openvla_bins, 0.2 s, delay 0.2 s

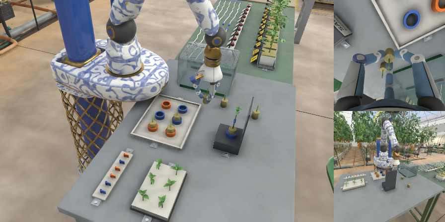R 159 -59 1062, -2 76 65, -16 -64 75, 22, tips 0 -19 146, 17 10 146, -16 9 146. Base. Camera 719, 3 -76 -65

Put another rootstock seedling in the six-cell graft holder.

102 132 129 128 128 128 13 128 128 128 128 128 128 128 128 128 128 128 128
